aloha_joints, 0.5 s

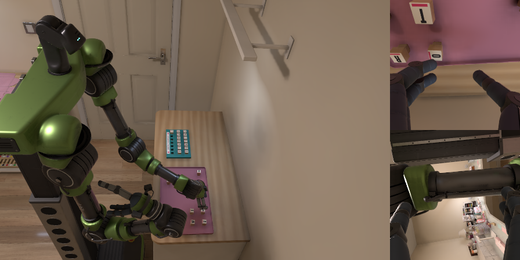R joints 17 0 129 0 108 0, 176 -251 581, -95 29 -11, 10 -3 -99, 126, tips 0 -75 146, 12 74 147, -12 74 147. L joints -30 17 63 133 82 126, 587 46 78, 36 -3 -93, 16 99 3, 53, tips 0 35 145, 12 -34 147, -12 -35 147. Torso joints 785. Base. Camera 348 -781 1410, 12 71 -69, 99 -7 10
[-0.522, 0.296, 1.108, 2.328, 1.429, 2.195, 0.42, 0.000, 0.035, 0.145, 0.012, -0.034, 0.147, -0.012, -0.035, 0.147, 0.301, -0.002, 2.248, 0.000, 1.878, 0.004, 1.00, 0.000, -0.075, 0.146, 0.012, 0.074, 0.147, -0.012, 0.074, 0.147, 0.785, 0.000, 0.000, 0.000]

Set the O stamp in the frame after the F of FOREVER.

[-0.554, 0.420, 0.911, 2.426, 1.479, 2.213, 0.42, 0.000, 0.035, 0.145, 0.012, -0.034, 0.146, -0.012, -0.035, 0.147, 0.302, -0.003, 2.250, 0.001, 1.878, 0.004, 1.00, 0.000, -0.075, 0.146, 0.012, 0.074, 0.147, -0.012, 0.074, 0.147, 0.785, 0.000, 0.000, 0.000]
